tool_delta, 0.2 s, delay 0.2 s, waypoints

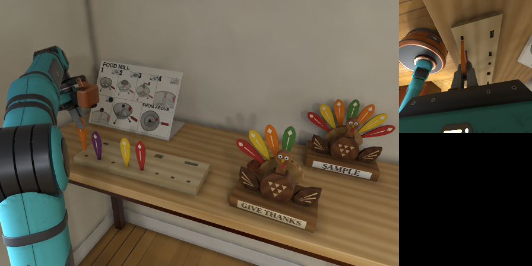R -390 448 856, 32 94 -11, 33 0 95, 7. Camera 606, 2 48 88, 100 -4 0

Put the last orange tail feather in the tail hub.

R493495488500501499493
